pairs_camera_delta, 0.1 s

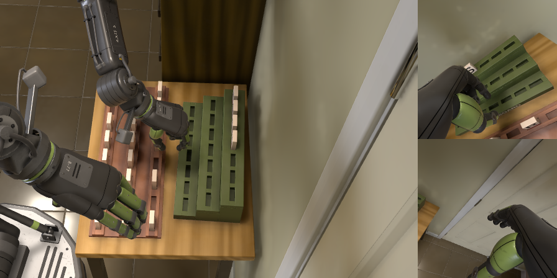R -159 97 819, -6 55 83, 99 14 -2, 96, tips 15 -12 123, 21 106 124, 4 106 125, -13 107 122, -28 104 102. L -86 17 1299, -4 54 84, -100 -2 -3, 13, tips 15 -27 124, 15 -66 125, 6 -44 74, -10 -40 66, -22 -39 60. Base. Camera 1235, 6 -55 -83

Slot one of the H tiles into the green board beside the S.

R: position x=+0 y=+0 z=+0 rotation rx=+0.0 ry=+0.0 rz=+0.0 | L: position x=-44 y=+19 z=+7 rotation rx=-0.4 ry=-0.8 rz=+0.5 grip=+1 thumb thumb_x=+0 thumb_y=+0 thumb_z=+0 index index_x=+0 index_y=+0 index_z=+0 middle middle_x=+0 middle_y=+0 middle_z=-1 ring ring_x=+0 ring_y=+0 ring_z=+0 little little_x=+0 little_y=+0 little_z=+0 | base forward=+0 left=+0 turn_left=+0.0
